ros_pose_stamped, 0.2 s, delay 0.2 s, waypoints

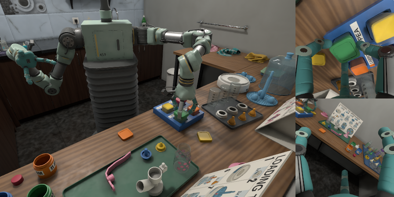R 260 -349 245, 80 60 -7, 60 -80 6, 142, tips 0 -82 147, 71 41 147, -71 41 147. L 535 289 72, -1 1 -100, -91 -42 1, 58, tips 0 35 146, 34 -19 146, -32 -18 146. Base. Camera 1102 -11 528, -83 20 -52, 23 97 1
right_pose: {position: {x: 0.2604, y: -0.3489, z: 0.2449}, orientation: {x: -0.687, y: -0.251, z: -0.654, w: 0.195}}
right_gripper: {position: 0.1421}
right_thumb: {thumb_x: 0.0000, thumb_y: -0.0818, thumb_z: 0.1467}
right_index: {index_x: 0.0707, index_y: 0.0408, index_z: 0.1467}
right_middle: {middle_x: -0.0707, middle_y: 0.0408, middle_z: 0.1467}
left_pose: {position: {x: 0.5349, y: 0.2892, z: 0.0725}, orientation: {x: -0.842, y: 0.540, z: 0.008, w: 0.000}}
left_gripper: {position: 0.0575}
left_thumb: {thumb_x: 0.0000, thumb_y: 0.0346, thumb_z: 0.1458}
left_index: {index_x: 0.0335, index_y: -0.0191, index_z: 0.1460}
left_middle: {middle_x: -0.0322, middle_y: -0.0184, middle_z: 0.1461}
base: {forward: 0.0000, left: 0.0000, turn_left: 0.000}

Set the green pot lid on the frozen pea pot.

right_pose: {position: {x: 0.2613, y: -0.3481, z: 0.2449}, orientation: {x: -0.687, y: -0.251, z: -0.654, w: 0.194}}
left_pose: {position: {x: 0.5352, y: 0.2896, z: 0.0732}, orientation: {x: -0.842, y: 0.539, z: 0.004, w: 0.000}}
left_gripper: {position: 0.0591}
left_thumb: {thumb_x: 0.0000, thumb_y: 0.0364, thumb_z: 0.1458}
left_index: {index_x: 0.0353, index_y: -0.0197, index_z: 0.1460}
left_middle: {middle_x: -0.0339, middle_y: -0.0191, middle_z: 0.1462}
